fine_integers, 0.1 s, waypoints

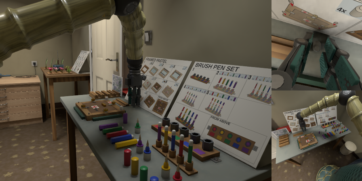R 839 -15 834, 0 0 -100, -19 -98 0, 25. Camera 161 -872 1124, 61 76 -21, 78 -62 2
83916,-1482,83362,31246,-2999,-18,2489

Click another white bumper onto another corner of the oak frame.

83924,-1460,82162,31241,-3095,-17,2491
